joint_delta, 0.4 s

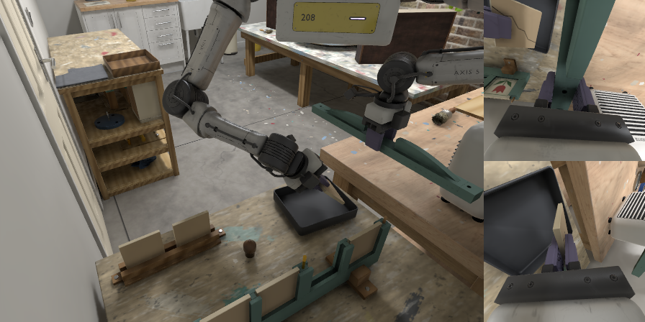R joints 32 26 -69 100 81 -65 28, 327 17 927, -38 62 -69, -30 63 72, 8. L joints 80 39 -117 141 58 -76 152, 268 144 1033, 0 0 -100, -69 73 0, 32. Torso joints 509. Base. Camera 970 -24 1443, -79 -21 -58, -24 97 -2

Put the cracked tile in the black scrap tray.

R484497495483541496390493 L501500500500501500500468
